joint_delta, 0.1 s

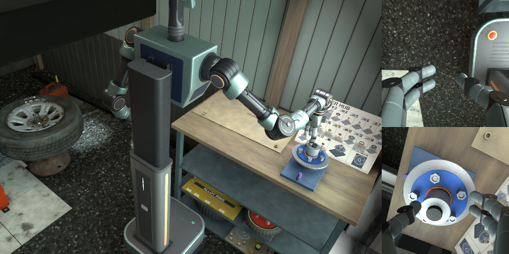R joints 15 50 80 46 -101 -36, 455 -561 1042, -4 -5 -100, 88 47 -5, 72, tips 0 -45 145, 12 44 147, -12 44 147. L joints -32 8 73 0 -41 90, 105 329 660, -2 12 -99, -8 -99 -12, 30, tips 0 24 145, 12 -23 147, -12 -23 147. Torso joints 886. Base. Camera -906 -781 2028, 64 45 -62, 61 -79 6

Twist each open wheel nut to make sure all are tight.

R487523490531529332501t500500500i500500499m500500499 L500500500500500500501t500500500i500500500m500500500 B500500500
